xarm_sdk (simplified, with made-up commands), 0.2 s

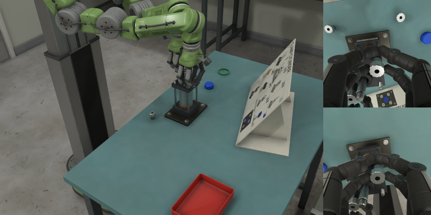R 617 -39 188, 0 0 -100, -16 -99 0, 0, tips 18 -8 142, 18 3 141, -18 19 146, -18 -18 146. L 519 30 188, 0 1 -100, 17 99 1, 0, tips 19 8 142, 18 -3 141, -18 -18 146, -18 18 146. Base. Camera 1219 -993 935, -49 62 -61, 81 59 -5
right.set_servo_cartesian([617.3, -39.2, 188.1, -179.9, 0.0, -9.4])
right.set_gripper_position(0)
right.move_thumb(18.4, -7.7, 142.2)
right.move_index(18.4, 3.2, 140.6)
right.move_middle(-18.4, 18.5, 145.8)
right.move_ring(-18.4, -17.9, 145.7)
left.set_servo_cartesian([518.9, 30.4, 187.9, 179.7, -0.2, 170.1])
left.set_gripper_position(0)
left.move_thumb(18.6, 7.9, 142.3)
left.move_index(18.4, -3.1, 140.5)
left.move_middle(-18.4, -17.9, 145.6)
left.move_ring(-18.4, 18.1, 145.9)
base.move(0.0, 0.0, 0.0)

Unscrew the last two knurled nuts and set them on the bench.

right.set_servo_cartesian([617.9, -34.0, 188.3, -179.9, 0.0, 6.1])
right.move_thumb(18.4, -6.7, 142.2)
right.move_index(18.4, 2.2, 140.6)
right.move_middle(-18.4, 1.5, 139.8)
right.move_ring(-18.4, -0.9, 139.7)
left.set_servo_cartesian([518.8, 25.4, 189.1, 179.7, -0.2, 186.1])
left.move_thumb(18.6, 6.9, 142.3)
left.move_index(18.4, -2.1, 140.5)
left.move_middle(-18.4, -1.9, 139.7)
left.move_ring(-18.4, 1.1, 139.9)
base.move(0.0, -0.1, 0.0)
